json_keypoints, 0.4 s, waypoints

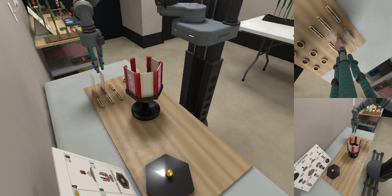R 626 -100 163, 0 0 -100, 100 0 0, 26. Base. Camera 809 723 594, -39 -67 -63, -85 53 -3
{"arm": {"points": [626.1, -100.5, 282.6, 602.6, -100.4, 162.7, 648.9, -100.4, 162.6]}, "base": [0.0, 0.0, 0.000]}

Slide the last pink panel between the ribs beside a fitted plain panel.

{"arm": {"points": [610.5, -100.3, 241.8, 598.4, -100.0, 120.2, 644.6, -100.0, 124.5]}, "base": [-0.1, 0.1, 0.000]}
